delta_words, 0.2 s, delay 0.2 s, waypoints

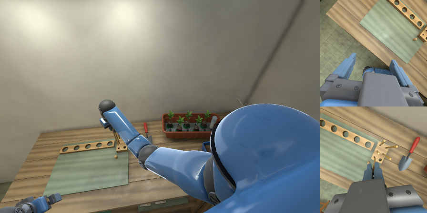R -298 678 534, -18 96 19, 72 0 69, 8. L -446 644 122, -26 91 33, 78 0 62, 94. Base. Camera 956, 0 68 73, 100 0 0

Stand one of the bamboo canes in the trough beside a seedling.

R right 90 up 95 away 53 cw 11 close 8 L right 0 tipaway 0 B500500500
